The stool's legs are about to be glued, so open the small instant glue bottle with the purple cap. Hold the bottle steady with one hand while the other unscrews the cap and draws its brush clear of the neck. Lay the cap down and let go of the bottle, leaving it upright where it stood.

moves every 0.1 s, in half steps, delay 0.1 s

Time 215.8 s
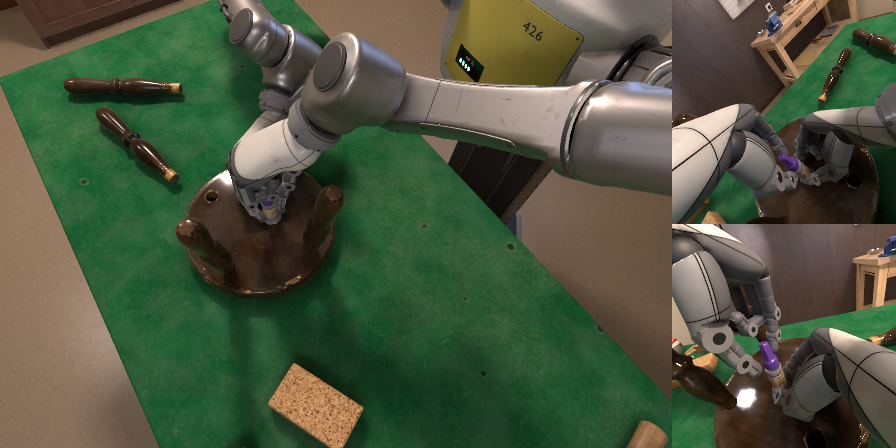C562 R480648334531563429409499459003t517540632i518569635m507548568r489546560e452618459 L480633333500600500597500524010t515468634i516431636m507453580r489456571e572549289

Rt505538479 Lt501495500i500499500
Rt505538479 Lt501495500
Rt505538479 Lt501495500
Rt505538479 Lt501495500
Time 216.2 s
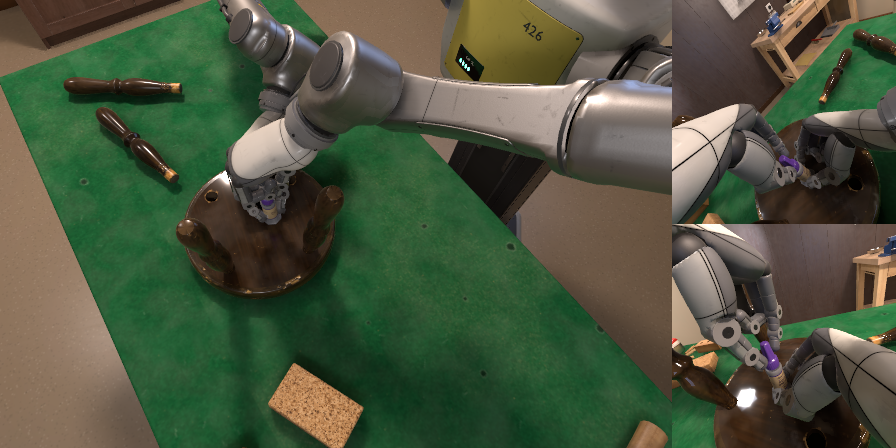C562 R480648334531563429409499459003t517540632i518569635m507548568r489546560e452618459 L480633333500600500597500524004t516462635i517431636m507453580r489456571e572549289

Rt505538479 Lt500498499i500503499
Rt505538479 Lt501494497i501508498m500500499r500500499
Rt505538479 Lt501487495i502514496m500500496r500500497
Rt505538479 Lt502481493i503518494
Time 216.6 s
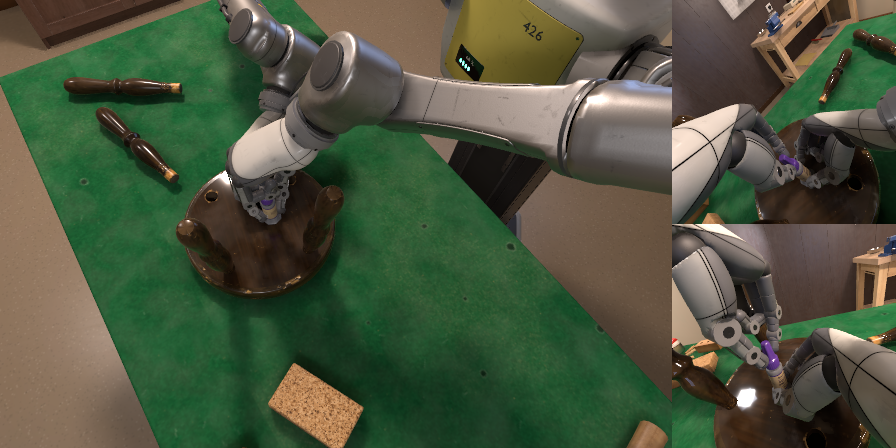C562 R480648334531563429409499459003t517540632i518569635m507548568r489546560e452618459 L480633333500600500597500524000t517460634i517435635m507453578r489456570e572549289

Rt505538479 Lt502482493i503516494m500500497r500500497
Rt505538479 Lt502481493m500500497r500500497
Rt505538479 Lt501481493m500500497r500500497
Rt505538479 Lt502481493m500500497r500500497
